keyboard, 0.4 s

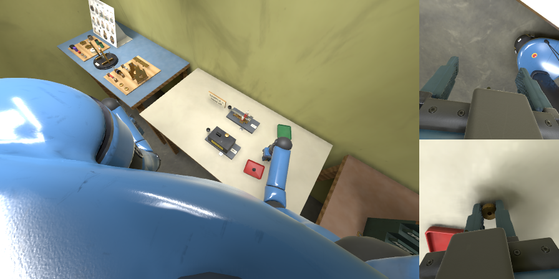R 354 841 269, 0 100 0, 100 0 -9, 22. L -451 732 412, 0 100 0, 93 0 -37, 94. Base. Camera 855, 0 90 43, 100 0 0

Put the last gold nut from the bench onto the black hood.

R> a1 r8 q2 x22
